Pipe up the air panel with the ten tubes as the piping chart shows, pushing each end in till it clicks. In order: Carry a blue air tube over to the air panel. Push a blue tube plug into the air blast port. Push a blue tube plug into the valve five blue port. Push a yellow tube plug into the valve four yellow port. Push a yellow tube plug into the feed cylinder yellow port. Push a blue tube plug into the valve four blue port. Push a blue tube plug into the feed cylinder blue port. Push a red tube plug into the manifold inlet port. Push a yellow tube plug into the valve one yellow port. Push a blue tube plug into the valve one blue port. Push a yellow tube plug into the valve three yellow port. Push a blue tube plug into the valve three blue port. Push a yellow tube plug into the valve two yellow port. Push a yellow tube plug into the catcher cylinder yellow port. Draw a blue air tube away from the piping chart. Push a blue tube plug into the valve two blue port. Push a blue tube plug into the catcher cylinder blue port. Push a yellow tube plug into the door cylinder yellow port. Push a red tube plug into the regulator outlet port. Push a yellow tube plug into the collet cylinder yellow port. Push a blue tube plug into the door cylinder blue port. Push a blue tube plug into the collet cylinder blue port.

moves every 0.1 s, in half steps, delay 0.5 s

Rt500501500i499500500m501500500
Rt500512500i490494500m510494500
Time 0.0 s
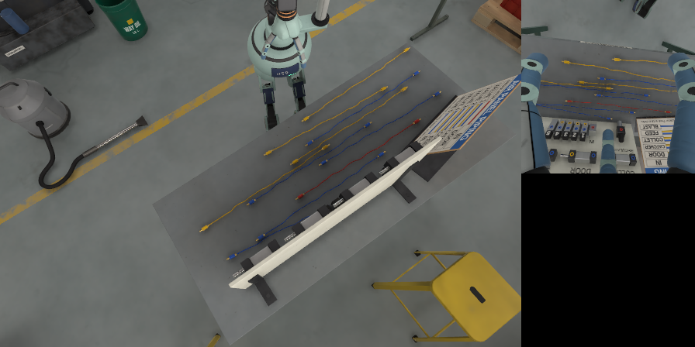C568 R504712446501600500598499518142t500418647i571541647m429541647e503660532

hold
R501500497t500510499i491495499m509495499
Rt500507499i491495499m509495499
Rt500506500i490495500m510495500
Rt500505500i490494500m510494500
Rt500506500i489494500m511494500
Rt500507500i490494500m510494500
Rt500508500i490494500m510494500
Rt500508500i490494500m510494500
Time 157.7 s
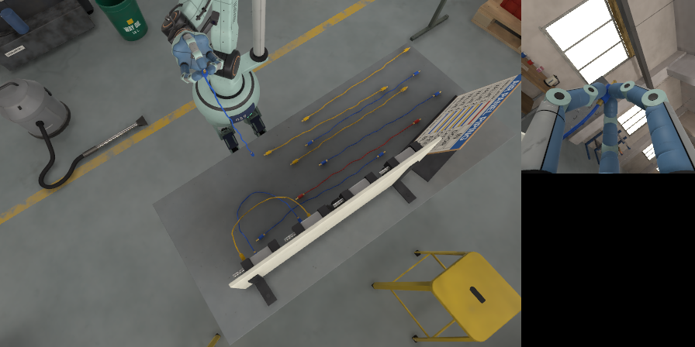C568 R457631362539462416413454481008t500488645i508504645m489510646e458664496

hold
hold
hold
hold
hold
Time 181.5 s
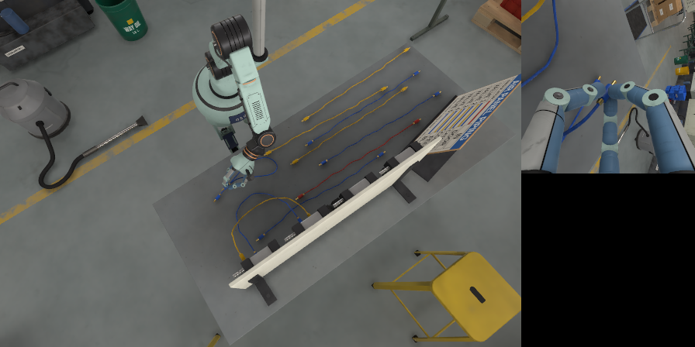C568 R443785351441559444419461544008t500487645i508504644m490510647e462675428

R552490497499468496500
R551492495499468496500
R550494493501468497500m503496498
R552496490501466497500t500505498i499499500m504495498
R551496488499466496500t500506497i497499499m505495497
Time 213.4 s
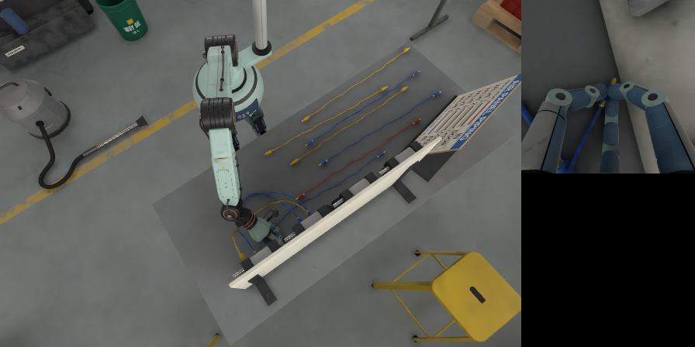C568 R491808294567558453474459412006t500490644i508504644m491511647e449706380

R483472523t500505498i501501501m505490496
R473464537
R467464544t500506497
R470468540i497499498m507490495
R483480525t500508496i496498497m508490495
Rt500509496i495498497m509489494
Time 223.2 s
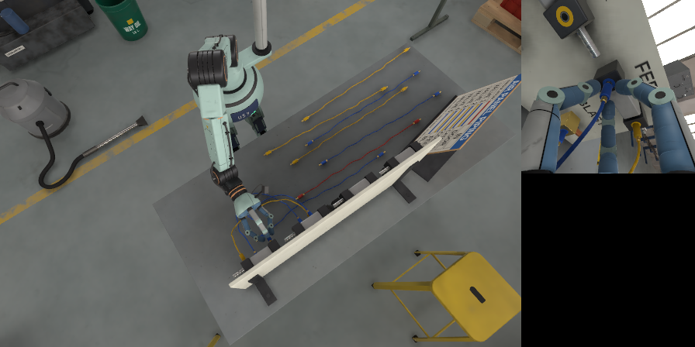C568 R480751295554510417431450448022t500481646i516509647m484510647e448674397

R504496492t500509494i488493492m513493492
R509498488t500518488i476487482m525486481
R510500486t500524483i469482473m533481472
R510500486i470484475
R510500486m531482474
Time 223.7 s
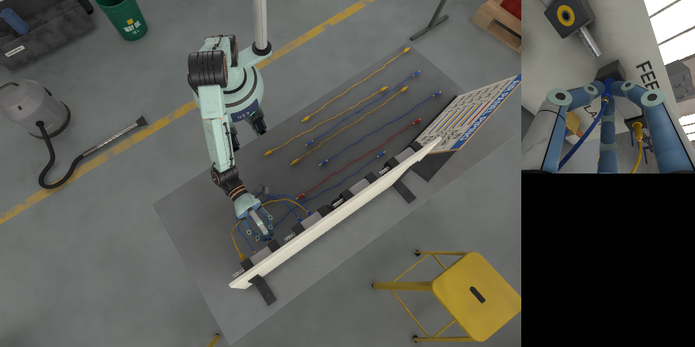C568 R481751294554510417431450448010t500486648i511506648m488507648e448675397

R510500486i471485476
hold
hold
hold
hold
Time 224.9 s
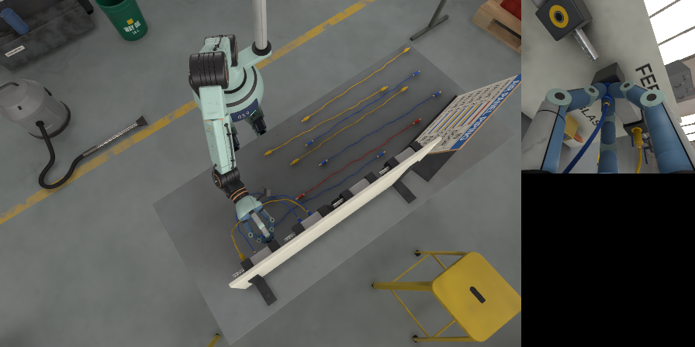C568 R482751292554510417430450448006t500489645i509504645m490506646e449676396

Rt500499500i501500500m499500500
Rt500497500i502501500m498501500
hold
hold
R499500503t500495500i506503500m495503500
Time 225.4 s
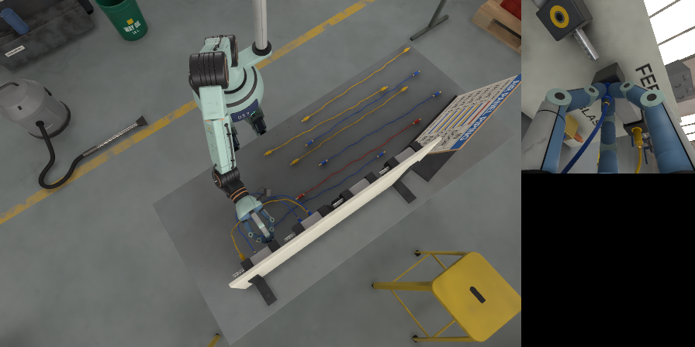C568 R482751292554510417430450448006t500489645i509504646m489506646e448675396

R490492519t500493500i508505500m492504499
R481482536t500494501m493504500
R482472557503508501500t500496501m496502500
R494466574505518502500i502502501
R521476577508528504500
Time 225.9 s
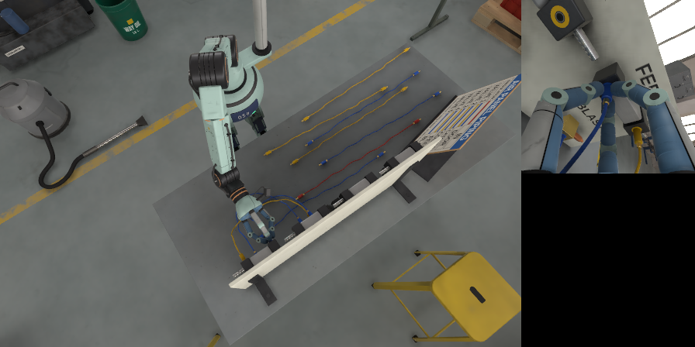C568 R482751293554510417431450448012t500485646i511506646m487508647e448675396

R544494576510534505500
R553512566510536505500
R554518557510538505500
R551524550512536504500
R551526548512536504500
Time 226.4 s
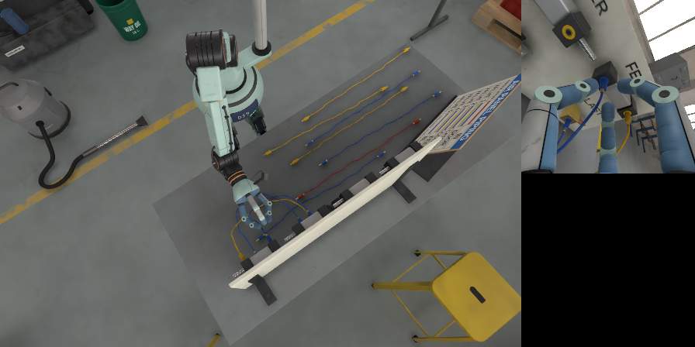C568 R479745306546513412427450454029t500478647i519511646m480511646e448666405

R549526542511538502500
R548528540513538502500
R547530538513538500500
R547532537513538500500
R547534537512538498500
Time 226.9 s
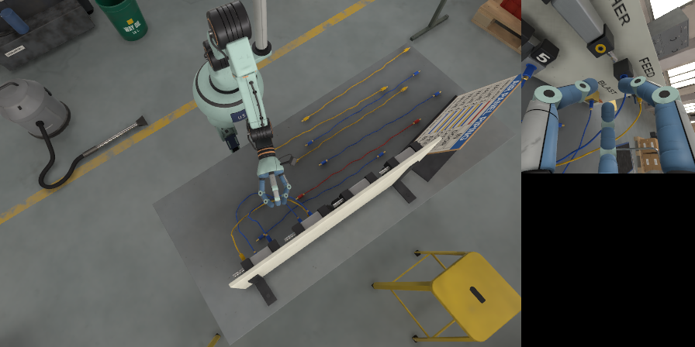C568 R492749323516524404416451474029t500478647i519511647m480511646e464658419

R544534535512538498500
R543538532512538498500
R543540532511538496500
R540542530511536494500
R540544530511536494500
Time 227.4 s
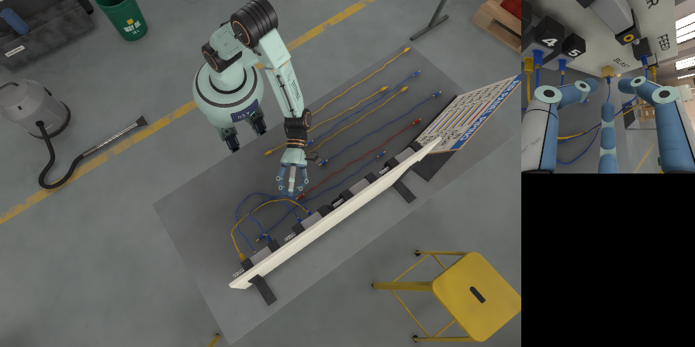C568 R504758333483535408412453499029t500478647i519511647m480511646e481662424

R540548528511536494500
R539554527508536493500
R537562527508536493500
R534568524510536492500
R528574518507534491500
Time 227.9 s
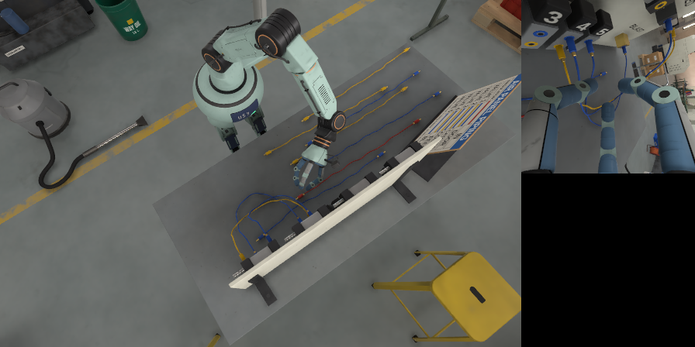C568 R515769343455545423414455524029t500478647i519511647m480511646e497673424

R519578512506530492500
R506568504504520494500
R495548498503510497500
R494526496501504497500
R497508499
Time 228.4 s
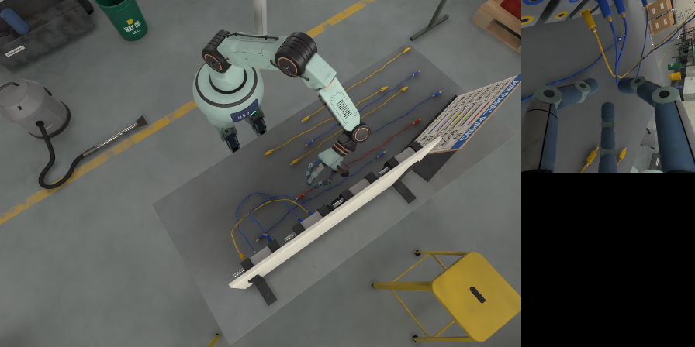C568 R525785350436555446423458548029t500478647i519511647m480511646e510692421

hold
hold
R488502491t500506500i495497500m505498500
R475506483t500505500i497498500m504498500
R464512477t500505498i494497497m505497498
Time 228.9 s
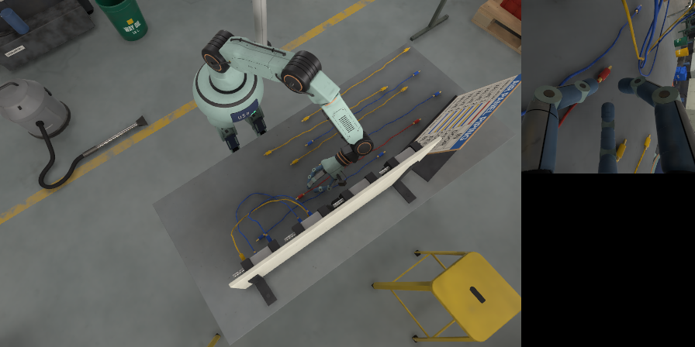C568 R526799351432559456429459557029t500478647i519511647m480511646e514706416

R461518473t500504500i496498500m503498500
R465526478t500504500i496498500m503498500
R475530483t500503501m502499501
R487528492t500503500i497498500m503498500
R495522498m504498500
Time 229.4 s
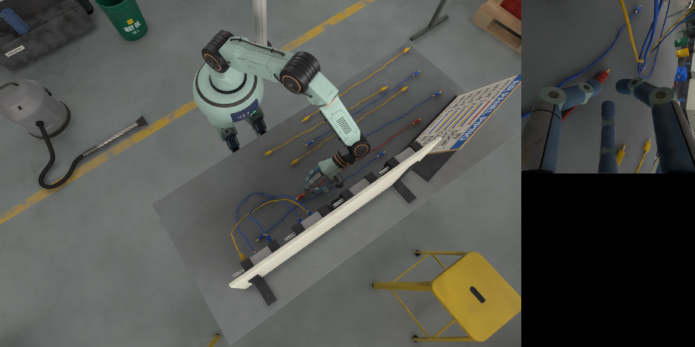C568 R522800349432559456428459557022t500482647i516509647m483510646e513706415

R497512499t500502499i498498499m502499499
R498504501t500505498i494496497m506496497
R500502511t500508496i490495494m508494494
R498502520i491495495m509494495
R500500525t500507497m508493495
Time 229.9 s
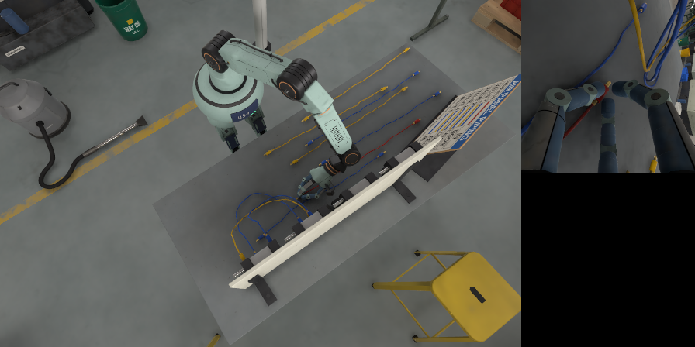C568 R515807345432559456428459557011t500487646i512507646m487507646e511708411

R502496525t500505498i498498499m505494497
R507482519t500502499i499500500m501498499
R513468512t500499500i502501500m498500500
R528470520t500488501i511507502m490506501
R541478526t500488501i513507503m491504502
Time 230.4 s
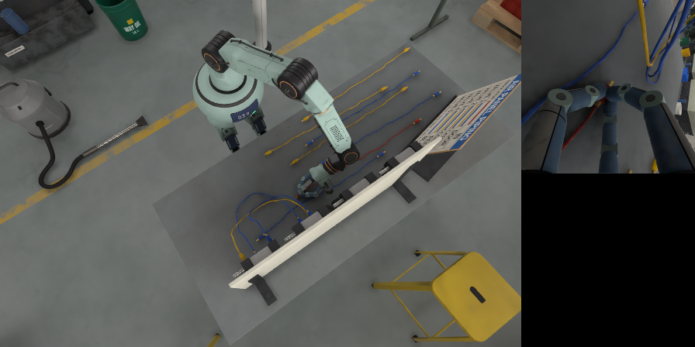C568 R515807347432559456428459557002t500490645i504502642m491509645e511708411

R541490526i512507503m492503502
R531498521
R517502511t500498500i504502501
hold
Rm499500500
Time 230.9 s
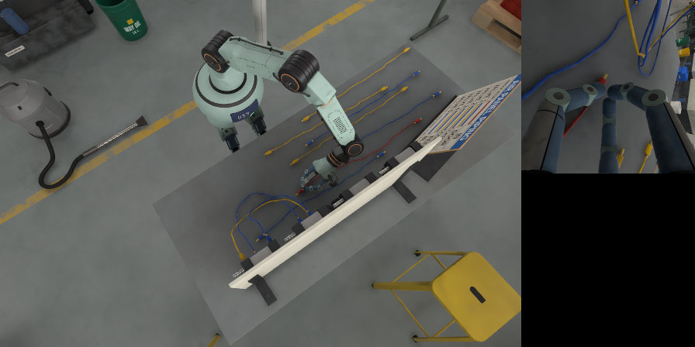C568 R520802353432559456428459557013t500484646i509506644m487510645e512704415

R500500500
R497500499
R487502492500498500500
R475506483500494500500
R469510479500486500500
R467514480500482500500
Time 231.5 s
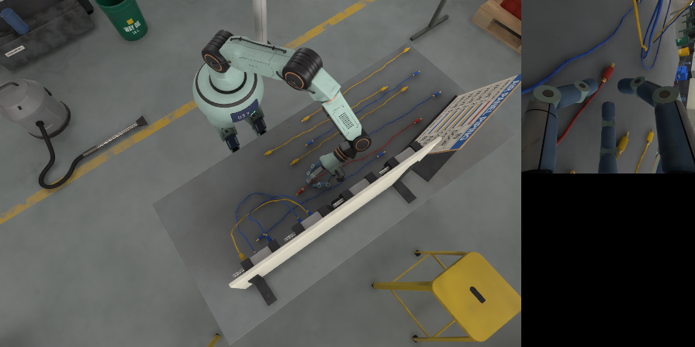C568 R525801356432559456428459557029t500477646i519511646m481511647e515705418

R471522483500484500500
R473528484500488500500
R481530490
R492526496t500505501i496498501m506497500
R498522501t500509501i490494500m510493500
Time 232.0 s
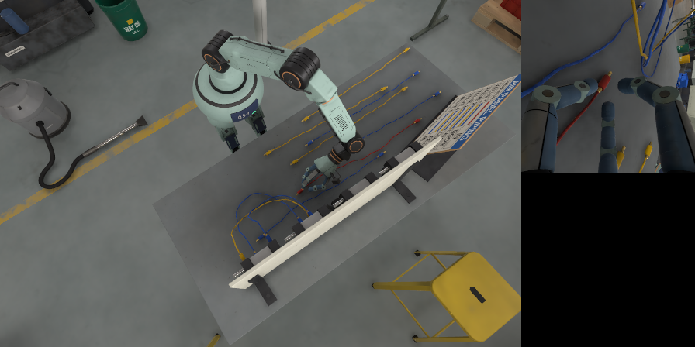C568 R520803353435559452425459552029t500477646i519511646m481511647e513703417

R496520501t500507502
R496516499t500496502i496498498m500495499
R496516499t500497500i496498496m503492495
Rt500499499i494497495m506490493
hold
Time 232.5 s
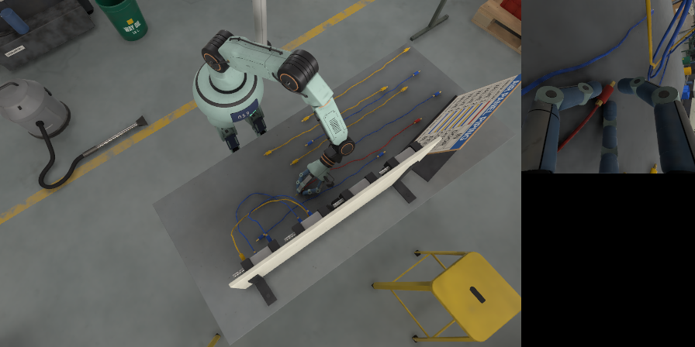C568 R515808350439558447421460547020t500485644i518510647m486512646e511703414

R496510501t500501500i495497497m507489495
R496508501t500501501
hold
R496508501
R496508501
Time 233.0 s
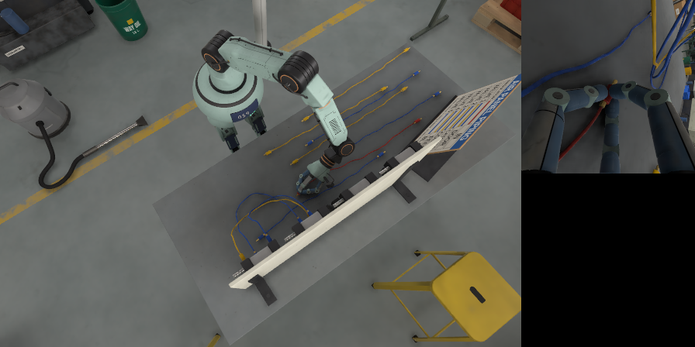C568 R515809349439558447421460547007t500491642i509505643m490512645e512704414

R496506501
R496502501i497498499
R498498501
R498490501
R500480500500500500500t500504497i499500500m507491495
R503468501t500504498i504503502m503494498
R506456504m502495498
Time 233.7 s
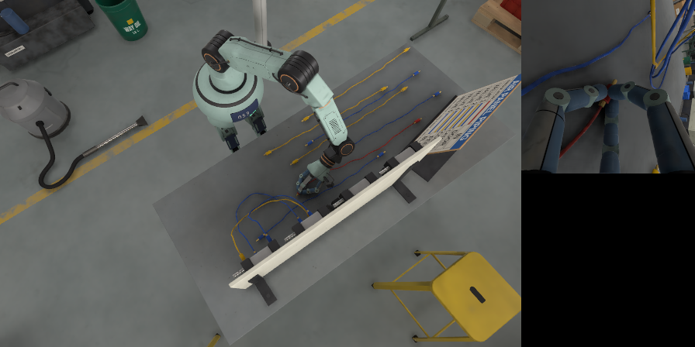C568 R515809350439558447421460546006t500490643i508504643m490511645e511704414

R506452504i504502502
R504456505t500501500i501501501m500496500
R501474504t500501499
R500492500
Rt500503499i499499500m502496499
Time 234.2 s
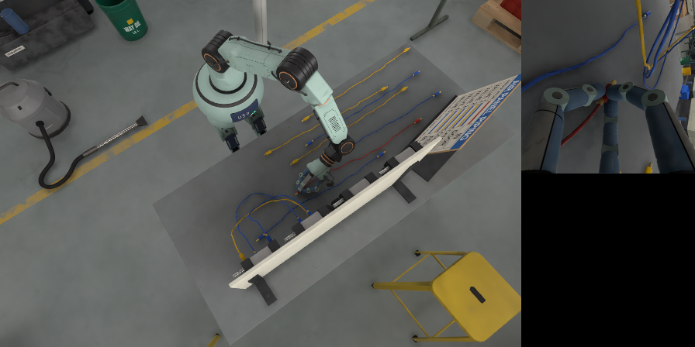C568 R515804350439559447421459546006t500487645i507503643m491510645e510700415

hold
hold
R503488503497492503500
R508478506492482507500
R514474510489476510500
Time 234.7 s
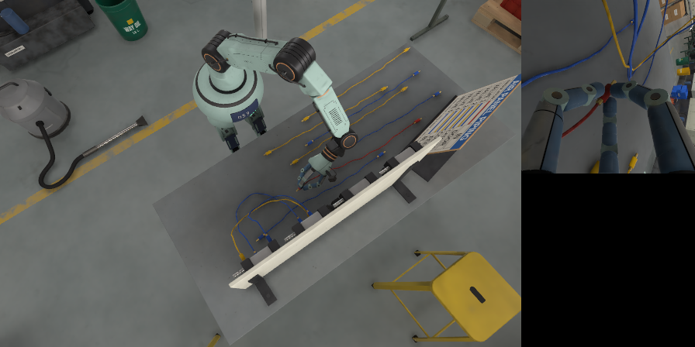C568 R516796351439559447421459546010t500486645i510506645m489509646e509694417

R519476512489472510500i499500500m504497498
R521478512489470510500
R522484514488472508500
R522488514488472508500
R521488512487470507500
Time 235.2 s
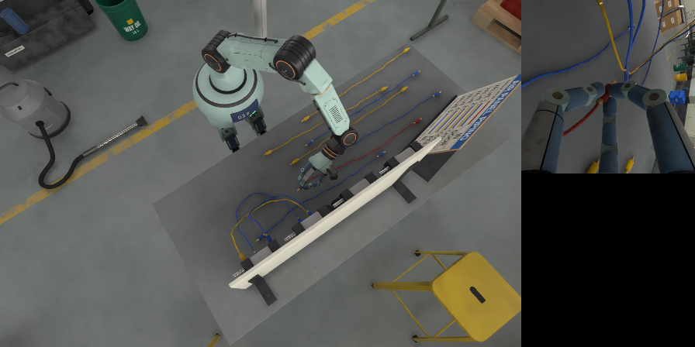C568 R517793351441555442419459542009t500487645i509505645m489509647e509692419

R521490512489468506500
R521492512491470503500
R523492511492470503500
R523492511494468502500
R522494509496466501500
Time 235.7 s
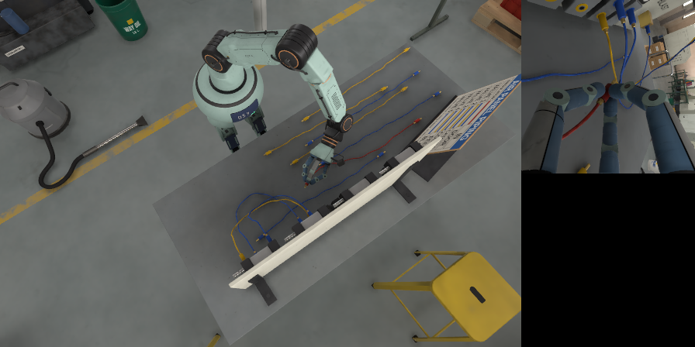C568 R522788354454543422414455525009t500487645i508505645m490510647e510688425

R524494508498466501500
R524494508502468499500
R524494507504468499500
R523496505506468500500
R525496504509468501500t500505498i498499499m503496498
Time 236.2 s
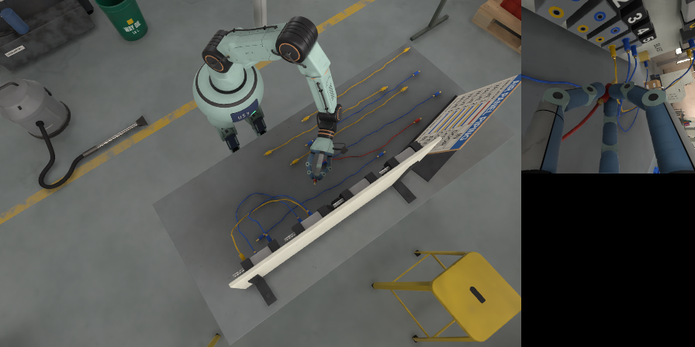C568 R529785356478535409412453503008t500487645i508505644m490510647e510685429

R525498504511468502500t500503499i499500500m502496499
R526498501513470502500t500504499i499499500
R525500500514470504500t500504498i499499499m504495498
R527500497514470504500t500506497i498498498m505495497
R527500493515472505500t500506497i497498498m507494496
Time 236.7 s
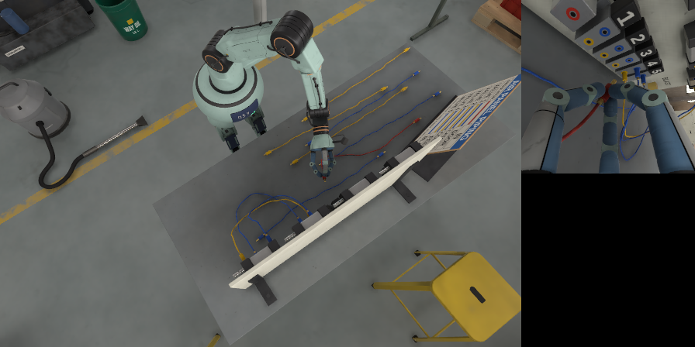C568 R536783358506536407415453476008t500487645i508505644m490510647e506679429

R530502487517472507500t500507496i496498498m508493495
R530504483515472507500t500508496
R528506477513474506500i497498498
R525510470510482505500
R523512469
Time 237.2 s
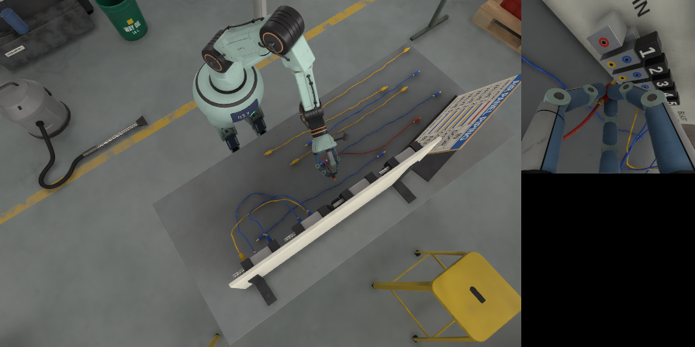C568 R544783359530547417427455448006t500488645i506504643m490510647e499673427

R516508479t500506497i499499499m506493496
Rt500504498i501500501m504494497
hold
hold
Ri500499500
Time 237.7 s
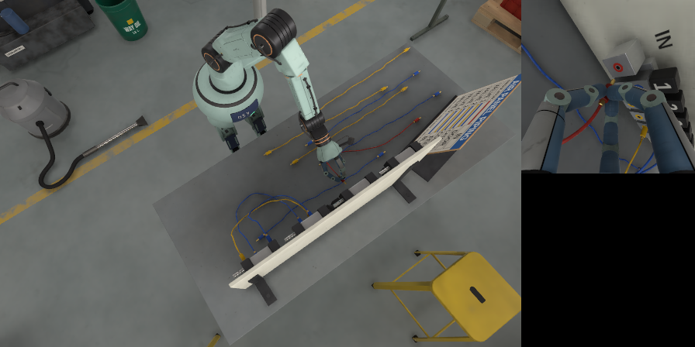C568 R552785354544558432444459428005t500489645i506503643m491511646e494672422

R502502499499502498500t500505497m506494496
R506506500494510496500t500506497i499498499
R509510501490518495500m506493496
Rt500507496i498498498m506493496
R502502499497504499500t500506497i498499499m505493497
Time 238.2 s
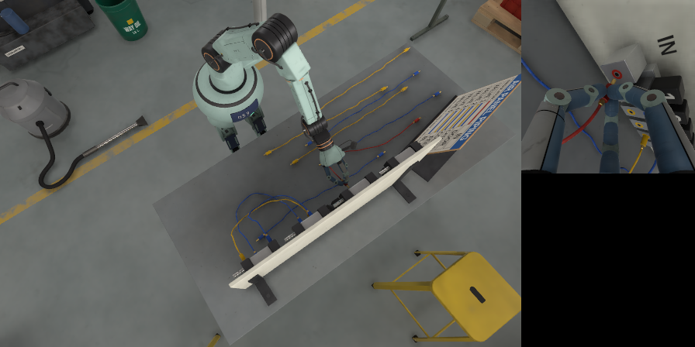C568 R554786351545559432444459428006t500489645i507503644m491511647e494674421

hold
R500500500
hold
R503500501500502500500
R506498498497504499500i500499500m506493496
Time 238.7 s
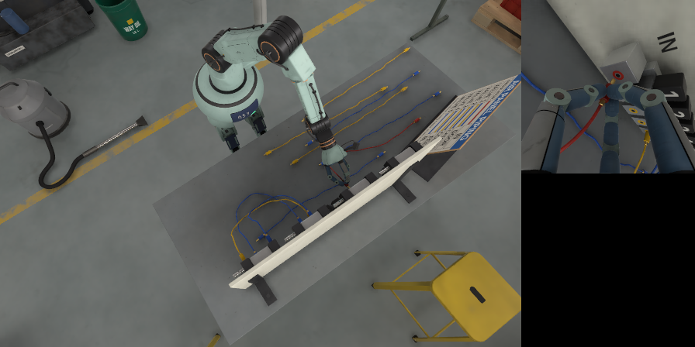C568 R555788351540555426437458435005t500489644i507503644m491511646e498677421

R507494495495506498500
R506498494
R506502492
R502502493
R500502494
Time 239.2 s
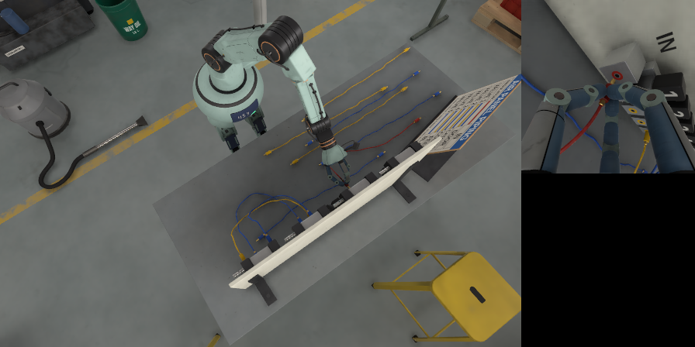C568 R556787351540554426437458435005t500489644i507503644m491511646e499677422

R501502496
R501502496
R501500497t500505498i498500499m503493498
R503500497t500506497i496499498m505492497
Ri497499498
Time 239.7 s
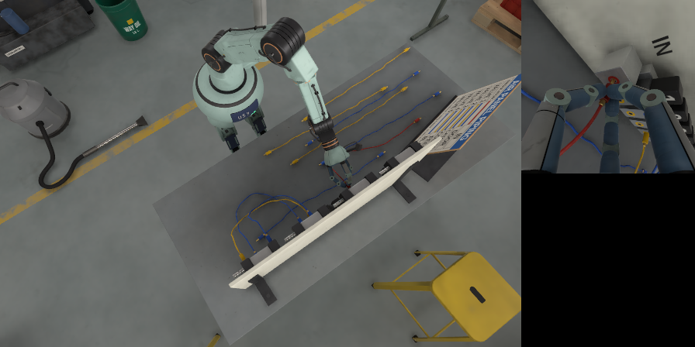C568 R557787349538552424434457438006t500489644i507503644m491511646e500678421

R502500495m507492496
R504500494t500508496i497498498m508492495
R506500492t500509495i496497497m510491493
R506500492m510490493
R504502492
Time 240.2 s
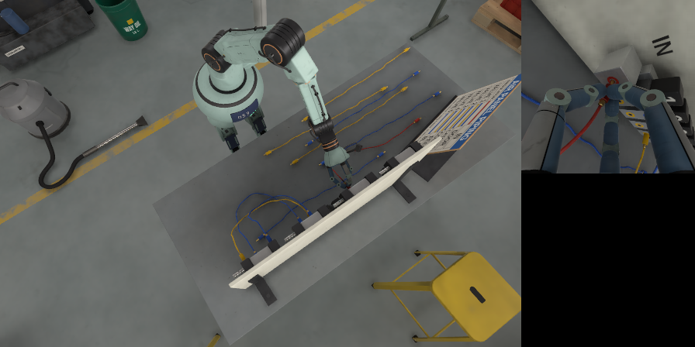C568 R557787348538552424434457438005t500489645i506503643m491511647e500679421

R504502494t500509495m509490494
Rt500505498i494497497m508489494
hold
hold
hold
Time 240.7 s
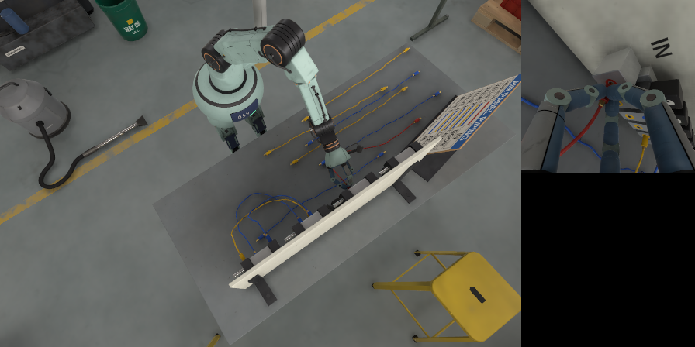C568 R558787347538552424434457438004t500490644i506502643m492511646e500679421

Rt500503498i497499498m504494497
Rt500500499i501500500m501500500
Rt500498500i502501500m498501500
Rt500496500i504502500m496502500
hold
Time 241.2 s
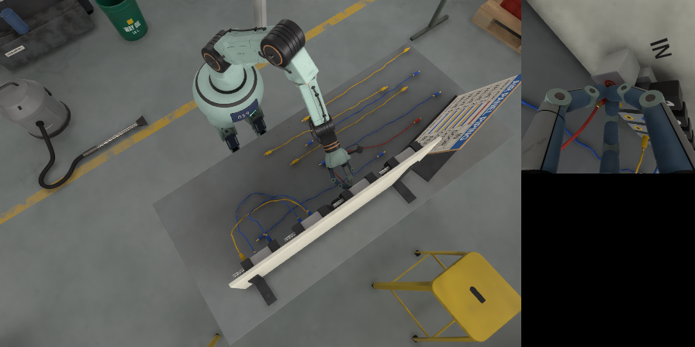C568 R558787347538552424434457438001t500490644i504502642m494510645e500679420

R500500500t500498500
Rm497500500
Rm498500500
R498502501495500498500m499500500
R496506501484496491500
R497510503476492485500t500498501i503502502m498499501
R498510505473490484500t500497502i505504503m496499501
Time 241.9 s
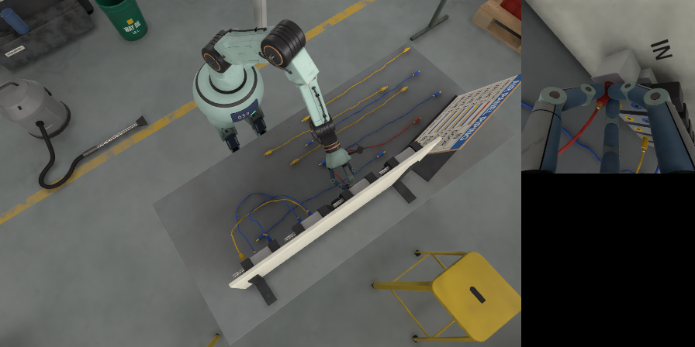C568 R558787347538552424434457438010t500486644i509504642m491512645e500680420

R496510506472490482500
R495510504472492482500i503502501m497499501
R495508504473492484500t500499501i502501501
R497508503476492485500t500498501i502501501m499499501
R496506501481494488500i502501501m499499500
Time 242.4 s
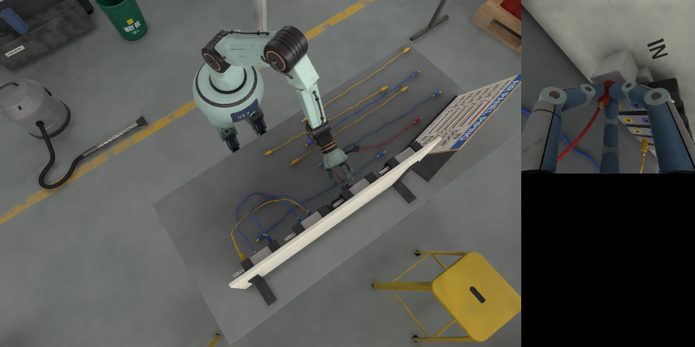C568 R558788347544539419433454441012t500485644i510505643m489512645e502683419

R498504501i502501501m499499500
Rt500499500
hold
hold
R499500498t500505500i496498500m504497500
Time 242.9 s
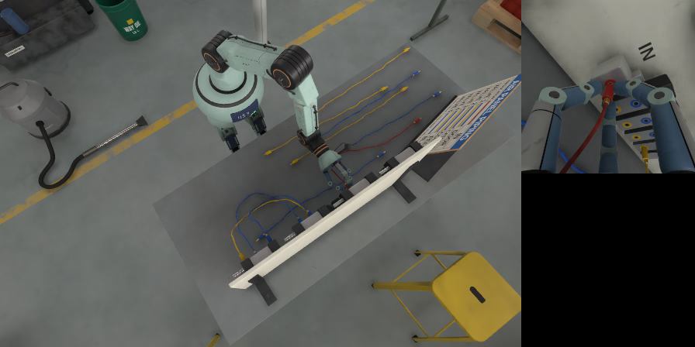C568 R557790348554513417431450447019t500482646i515508646m485511647e506696413

R499498496
Rt500505500i496497500
Rt500505500i496497500m504497500
R502498499t500505500i496497500m504497500
R501498497t500499500i495498500m500500499
R504498494t500506497i493496496m507496496
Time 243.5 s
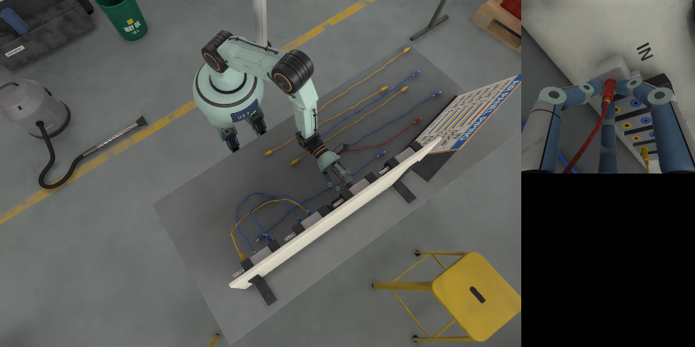C568 R557790347555510417430450448017t500484647i514508647m485509647e507699411

R507500489t500516491i481490487m520489487
R508500487t500525484i473485477m530483477
R510500486t500526483i471484475m532482474
R510500486i472484477m531482475
R510500486t500524484i473484477
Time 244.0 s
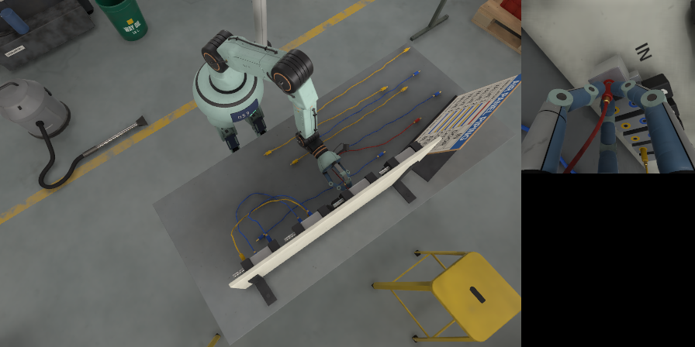C568 R557789347555510417430450448010t500487647i510506648m488507647e507699411

R508500487
hold
hold
R507500489
R510500486
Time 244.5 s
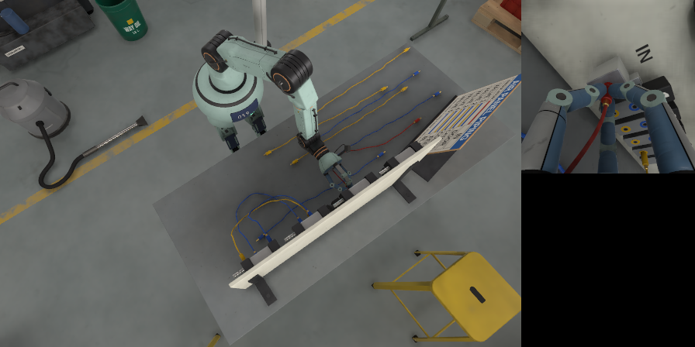C568 R558789346555510417430450448006t500489646i508504645m489506646e506699411

hold
Ri472484476
hold
hold
R502502493
R498500501t500519489i478487483m524486483
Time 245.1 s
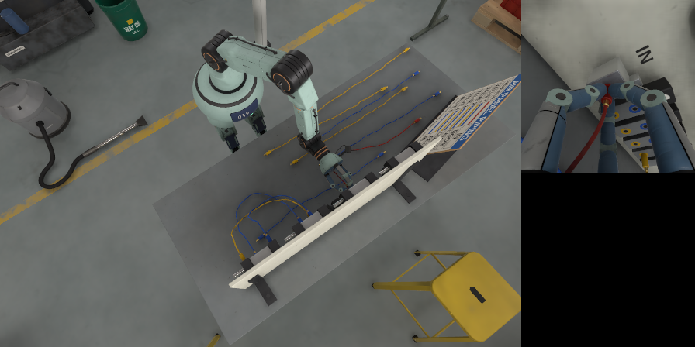C568 R558789345555510417431450448006t500489645i508504645m489506646e506699411

R498500501t500507497i492495496m509495496
Rt500499500i501500500m499500500
Rt500497500i502501500m497502500
Rt500498499
Ri501501499
R499500503t500495500i505504500m496502500
R489494517t500493500i509506500m495503500
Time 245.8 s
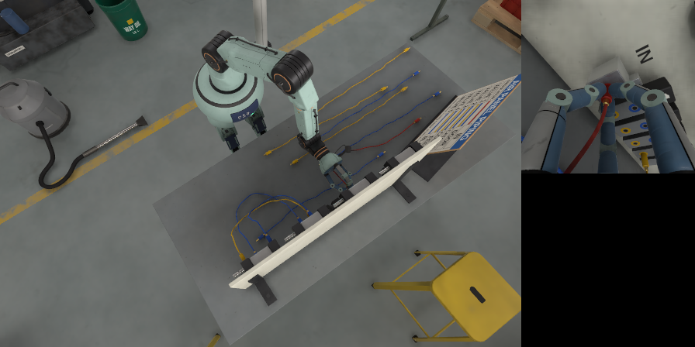C568 R558789345555510417430450448007t500488646i509505646m488507646e506699411

R478482533t500493501i508505501
R471466544503508501500m497502501
R469452549505518502500
R470446549508528506500
R475446543508536506500
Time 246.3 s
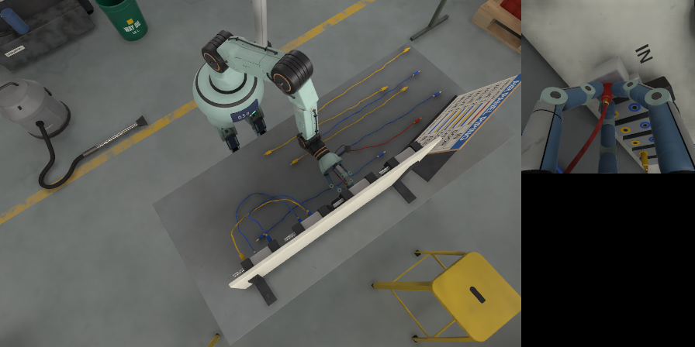C568 R558789346555510417430450448017t500483646i513507645m485509646e506699411

R478452540510538505500
R477458538510538505500
R475462538512538504500
R475466538511538502500
R477472538511538502500
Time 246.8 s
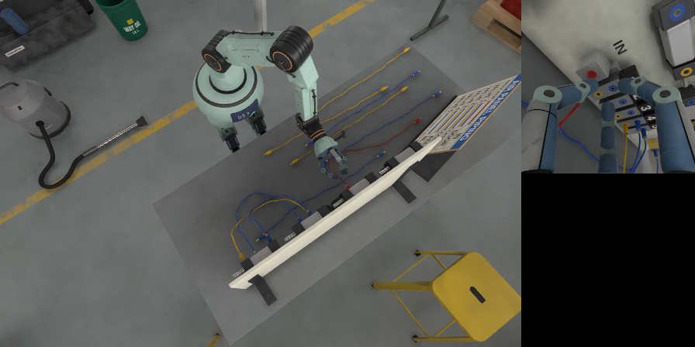C568 R549778358542515410425451457029t500478647i519511646m481511647e506686421

R477480538513538502500
R475486538513538500500
R473492539513538500500
R474502541512538498500
R475508538512538498500
